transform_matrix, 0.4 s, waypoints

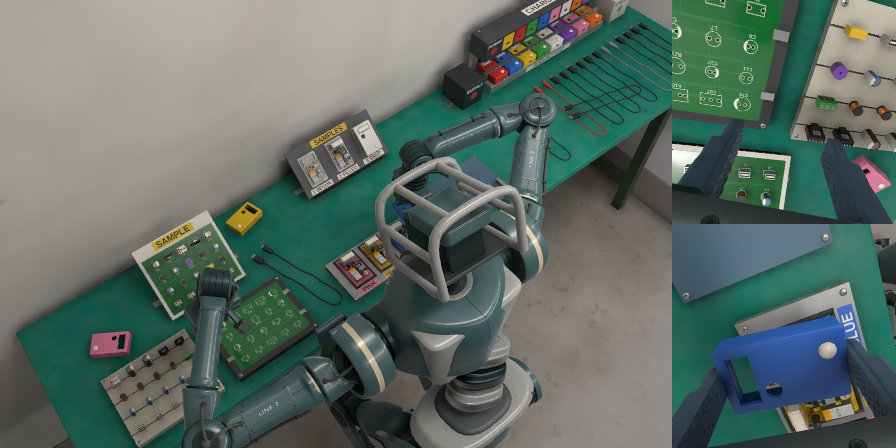R 322 -175 103, 1 0 -100, -99 14 -1, 87. L 344 392 133, 22 14 -97, -1 99 14, 60. Base. Camera -417 558 1474, 49 -33 -81, -60 -80 -3
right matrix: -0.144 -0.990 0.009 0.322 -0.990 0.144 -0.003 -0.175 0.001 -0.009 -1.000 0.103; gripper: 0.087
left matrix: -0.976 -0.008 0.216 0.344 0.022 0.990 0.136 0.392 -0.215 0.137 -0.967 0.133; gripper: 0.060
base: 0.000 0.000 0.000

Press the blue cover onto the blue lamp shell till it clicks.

right matrix: 0.004 -1.000 0.004 0.315 -1.000 -0.004 0.003 -0.148 -0.003 -0.004 -1.000 0.078; gripper: 0.077
left matrix: -0.976 -0.007 0.217 0.344 0.022 0.991 0.135 0.392 -0.216 0.137 -0.967 0.133
